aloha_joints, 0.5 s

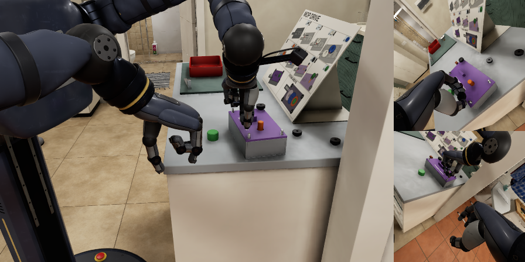R joints 100 54 -96 127 77 -56 32, 453 -107 1006, 0 0 -100, 69 72 0, 27, tips 15 17 124, 15 75 125, 6 43 74, -10 41 66, -21 39 59. L joints 112 14 -123 88 107 -102 168, 514 150 973, 0 0 -100, 26 -97 0, 14, tips 16 -32 124, 25 -61 126, 6 -62 125, -10 -43 56, -22 -42 51. Torso joints 673. Base. Camera 655 -511 1286, -34 83 -45, 93 35 -4
[1.963, 0.248, -2.145, 1.535, 1.862, -1.779, 2.928, 0.15, 0.016, -0.032, 0.124, 0.025, -0.061, 0.126, 0.006, -0.062, 0.125, -0.010, -0.043, 0.056, -0.022, -0.042, 0.051, 1.749, 0.947, -1.676, 2.213, 1.349, -0.970, 0.560, 0.28, 0.015, 0.017, 0.124, 0.015, 0.075, 0.125, 0.006, 0.043, 0.074, -0.010, 0.041, 0.066, -0.021, 0.039, 0.059, 0.673, 0.000, 0.000, 0.000]

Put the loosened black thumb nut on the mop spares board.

[2.112, 0.607, -2.253, 1.922, 1.683, -1.725, 2.811, 0.00, 0.017, -0.051, 0.118, 0.022, -0.050, 0.122, 0.006, -0.053, 0.121, -0.010, -0.043, 0.055, -0.021, -0.041, 0.051, 1.750, 0.948, -1.675, 2.213, 1.351, -0.971, 0.559, 0.28, 0.015, 0.018, 0.124, 0.015, 0.075, 0.125, 0.006, 0.043, 0.073, -0.010, 0.041, 0.066, -0.021, 0.038, 0.059, 0.673, 0.000, 0.000, 0.000]
